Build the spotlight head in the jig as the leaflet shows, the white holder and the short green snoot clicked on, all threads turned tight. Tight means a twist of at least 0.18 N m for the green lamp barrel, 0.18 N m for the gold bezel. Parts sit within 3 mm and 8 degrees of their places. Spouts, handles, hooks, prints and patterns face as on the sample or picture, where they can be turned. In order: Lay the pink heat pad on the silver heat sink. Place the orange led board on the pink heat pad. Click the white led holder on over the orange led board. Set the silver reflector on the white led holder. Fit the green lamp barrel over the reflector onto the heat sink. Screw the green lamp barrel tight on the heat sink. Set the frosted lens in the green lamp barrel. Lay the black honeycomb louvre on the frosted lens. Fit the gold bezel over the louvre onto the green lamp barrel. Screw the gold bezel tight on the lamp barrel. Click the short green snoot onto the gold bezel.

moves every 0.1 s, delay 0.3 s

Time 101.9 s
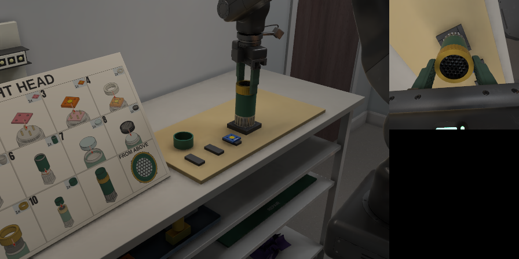C527 R536610526500600500533500405060e566494460

R501499499500561500500
R500499499500561500500
R500499499500561500500
R500499499500561500500
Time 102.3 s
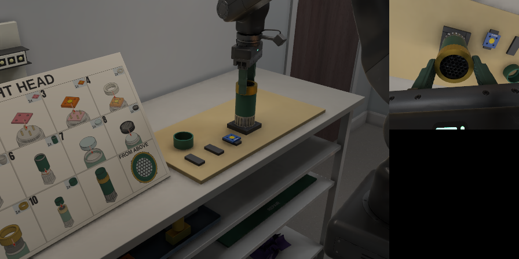C527 R536610526500600500447500415060e566494460

R501499499500560500500
R501499499500560500500
R500499499500561500500
R500499499500561500500
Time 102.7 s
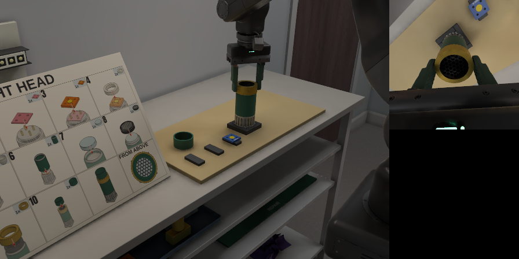C527 R536610526500600500401500488060e566494460

R500499499500561500500
R501499499500561500500
R501499499500560500500
R500499499500560500500
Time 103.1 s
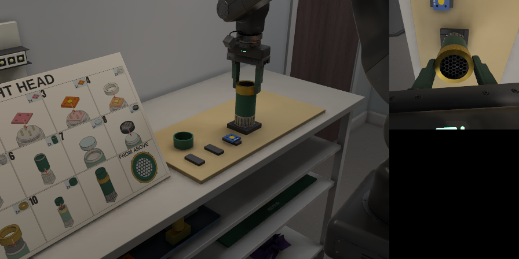C527 R536610526500600500428500569060e566494460

R500499499500561500500
R500499499500558500500
R501499499500549500500
R501499499500536500500
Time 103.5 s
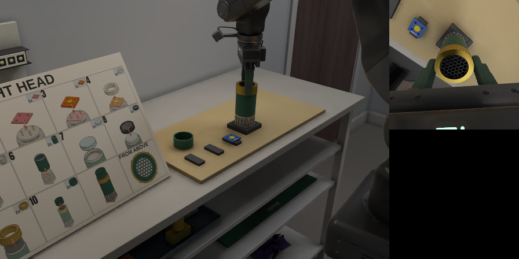C527 R536610526500600500508500600060e566494460

R500499499500519500500
hold
hold
R501499499500500500510
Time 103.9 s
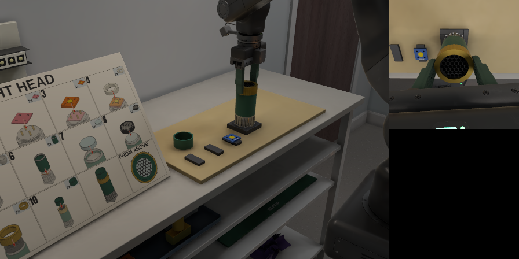C527 R536610526500600500566500575060e566494460

hold
hold
hold
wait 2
R500500499500499500500
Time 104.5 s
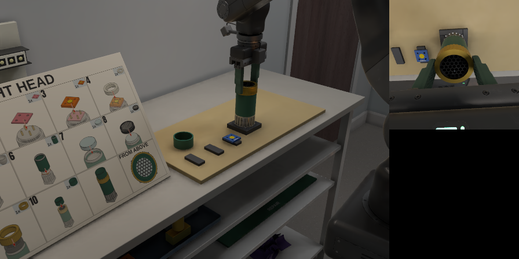C527 R536610526500600500568500574064e566494460

R500500499500487500500
R500500499500471500500
R500499499500456500500
R500499499500447500500
R500499499500442501500
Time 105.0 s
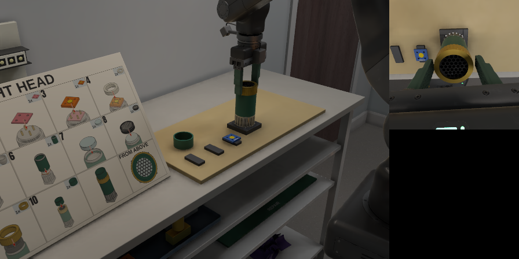C527 R536611526500600500562500578070e566494460

R501499499500440501500
R501499499500440500500
R501499499500440500500
R500499499500440500500
